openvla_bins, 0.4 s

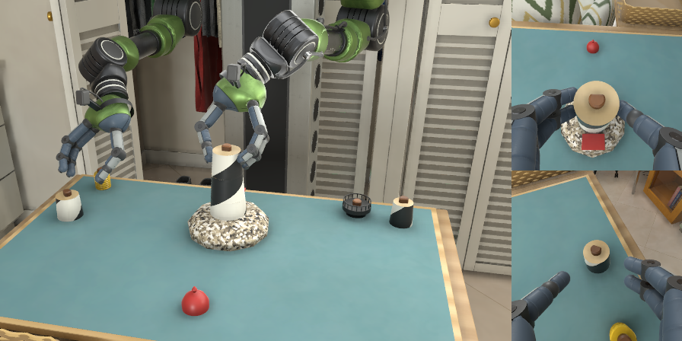R -314 0 967, -32 91 -26, -89 -19 41, 62, tips 0 -40 146, 12 39 147, -12 39 147. L -47 -25 862, -17 94 -30, -97 -10 24, 41, tips 0 29 145, 12 -29 147, -12 -30 147. Base. Camera 499, 0 -90 -43

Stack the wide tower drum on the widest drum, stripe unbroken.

118 155 119 126 127 130 110 128 132 128 128 124 128 128 124 128 128 127 128 128 128 128 97 128 144 132 128 114 131 128 113 131 128 128 128
